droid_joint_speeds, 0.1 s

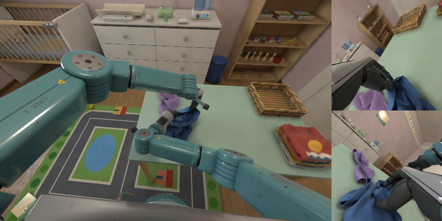R joints 44 -8 -82 74 -28 -106 100, 482 18 841, 41 -24 -88, 76 -44 48, 42, tips 15 18 124, 21 75 125, 4 75 125. L joints 92 -2 -112 69 58 -45 63, 551 -98 894, 0 0 -100, -88 48 0, 0, tips 15 -39 125, 22 -53 126, 5 -50 125. Torso joints 327. Base. Camera 136 7 1375, 61 5 -79, 9 -100 0

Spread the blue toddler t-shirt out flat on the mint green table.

[0.18, 0.09, 0.00, 0.11, 0.57, 0.03, 0.06, 0.56, 0.000, 0.000, 0.000, 0.000, 0.000, 0.000, 0.000, 0.000, 0.000, -0.01, 0.00, 0.00, -0.01, 0.00, 0.01, -0.01, 1.00, 0.000, 0.000, 0.000, 0.000, 0.000, 0.000, 0.000, 0.000, 0.000, 0.002, 0.000, 0.000, 0.00]
